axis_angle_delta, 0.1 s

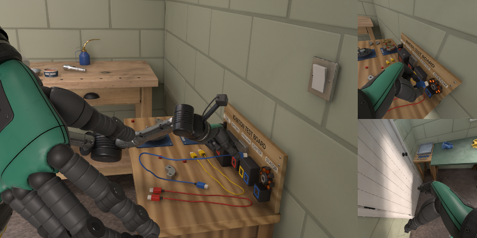R 440 -320 444, 71 34 -62, 20 -94 -29, 96, tips 15 -12 123, 21 106 124, 4 106 125, -13 107 122, -28 104 102. L 673 262 173, 69 -8 -72, -11 -99 1, 5, tips 17 -32 124, 16 -60 126, 6 -46 62, -10 -43 56, -22 -42 51. Base. Camera 468 -577 598, 5 93 -36, 100 -4 3

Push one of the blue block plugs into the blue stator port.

right position: 0.0 0.0 0.0
left position: 1.1 -0.9 -4.9; rotation: -0.04 -0.06 1.00 6.5; gripper: 0.0; thumb: 0.1 -1.3 -0.4; index: 0.2 1.3 -0.4; middle: 0.0 0.0 0.0; ring: -0.1 0.0 0.0; little: 0.1 0.0 0.0
base: 0.0 0.0 0.0
